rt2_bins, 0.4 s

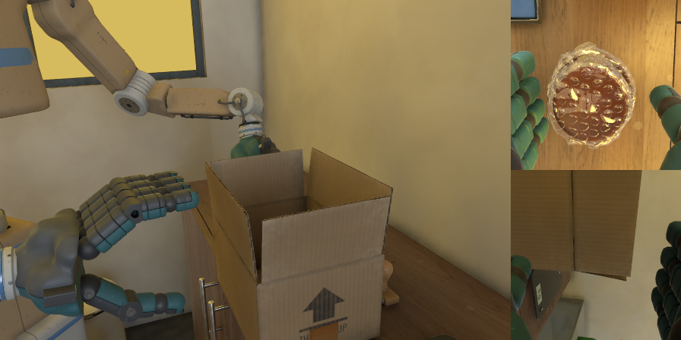R 540 -30 207, 59 80 -12, 8 9 99, 146, tips 0 -88 180, 43 84 184, 14 84 184, -14 84 184, -43 84 184. L 474 414 75, 27 -27 -92, -70 -71 1, 123, tips 0 76 181, 43 -73 184, 14 -73 184, -14 -73 184, -43 -73 184. Camera 866 -414 472, -42 85 -31, 90 43 -4

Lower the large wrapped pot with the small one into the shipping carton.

0 128 128 128 128 128 128 17 128 128 128 128 128 128 128 128 128 128 128 128 128 128 128 130 126 112 128 128 128 50 128 128 128 128 128 128 128 128 128 128 128 128 128 128 128
